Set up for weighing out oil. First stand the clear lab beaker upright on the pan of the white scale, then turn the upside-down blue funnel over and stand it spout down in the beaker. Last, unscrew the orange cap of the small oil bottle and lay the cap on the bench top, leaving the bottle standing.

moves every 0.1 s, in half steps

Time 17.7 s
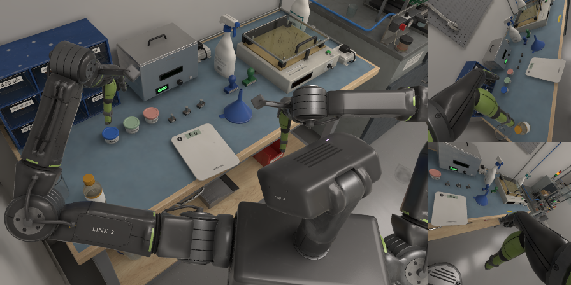C550 R555674410500600500511500599096t515488623i521606624m504606625r487607622l472604602e629623378 L448656411500600500489500401096t515512623i521394624m504394625r487393622l472396602e424657336

R503498497 L503498499
L499496504500498500500
L496496513502496501500
L489496528504492499500
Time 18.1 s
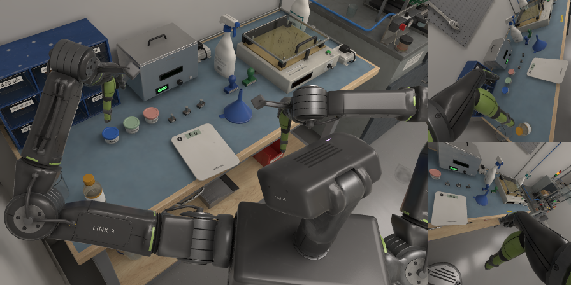C550 R555674410501600500511500599096t515488623i521606624m504606625r487607622l472604602e629623378 L447656413500600500491500400096t515512623i521394624m504394625r487393622l472396602e425656336

L479494546505488497500
L471492564508482496500
L466492579509478497500
L460494584511476497500
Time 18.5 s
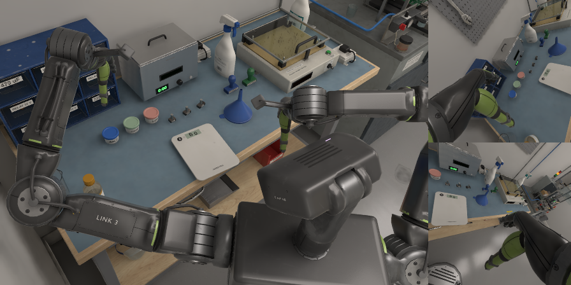C550 R555674410501600500511500599096t515488623i521606624m504606625r487607622l472604602e629623378 L441655426502600504503504400096t515512623i521394624m504394625r487393622l472396602e427649338

L455498580511476497500
L448508567511476497500
L442520555512476496500
L433532539512478496500
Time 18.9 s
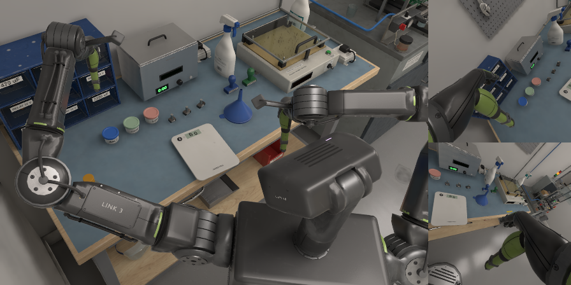C550 R555674410501600500511500599096t515488623i521606624m504606625r487607622l472604602e629623378 L430658442504599512520510403096t515512623i521394624m504394625r487393622l472396602e430644344

L424544526509478497500
L422552514509478497500
L426556507509478497500
L434556495509480497500
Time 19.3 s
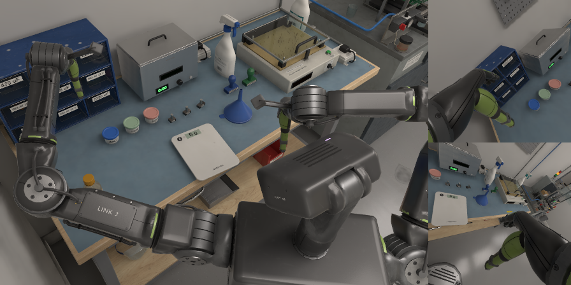C550 R555674410501600500511500599096t515488623i521606624m504606625r487607622l472604602e629623378 L412671447505598520538516409096t515512623i521394624m504394625r487393622l472396602e426654345

L446556484507482498500
L458556482506484500500
Re497500501 L469552479504488499500e498668552
L479550481504490499500e512648552
